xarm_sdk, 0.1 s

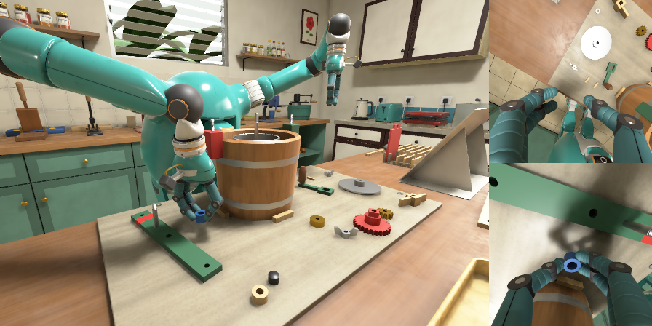R 433 -273 52, -8 15 -98, -93 -37 2, 16, tips 0 -17 145, 12 16 146, -12 18 147. L 434 282 285, 1 0 -100, 36 -93 0, 38, tips 0 28 146, 12 -27 147, -12 -27 147. Base. Camera 825 -518 296, -69 67 -28, 69 72 0
right.set_servo_cartesian([433.2, -273.2, 52.0, 178.7, 10.1, -68.4])
right.set_gripper_position(110)
right.move_thumb(0.0, -16.7, 145.3)
right.move_index(11.5, 15.6, 145.9)
right.move_middle(-11.5, 17.8, 146.8)
left.set_servo_cartesian([434.4, 281.9, 285.3, 179.8, -0.2, 20.9])
left.set_gripper_position(259)
left.move_thumb(0.0, 28.3, 145.6)
left.move_index(11.5, -27.2, 146.8)
left.move_middle(-11.5, -27.3, 146.6)
base.move(0.0, 0.0, 0.0)

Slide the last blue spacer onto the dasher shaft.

right.set_servo_cartesian([433.1, -273.2, 105.2, 178.7, 10.1, -68.4])
right.set_gripper_position(11)
right.move_thumb(0.0, -6.3, 141.4)
right.move_index(11.5, 9.1, 143.9)
right.move_middle(-11.5, 7.7, 143.7)
left.set_servo_cartesian([434.1, 282.0, 285.4, 179.8, -0.3, 20.9])
left.set_gripper_position(262)
left.move_thumb(0.0, 28.6, 145.6)
left.move_index(11.5, -27.7, 146.7)
left.move_middle(-11.5, -27.3, 146.5)
base.move(-0.1, 0.0, 0.0)
